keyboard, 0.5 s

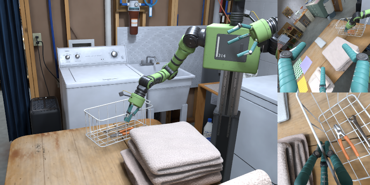R -54 631 1346, -44 83 -35, -60 2 80, 9. L 372 169 1084, -89 45 5, 11 11 99, 102. Camera 789, 1 33 94, 100 -2 0

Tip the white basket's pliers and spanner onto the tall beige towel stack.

R> r3 x8
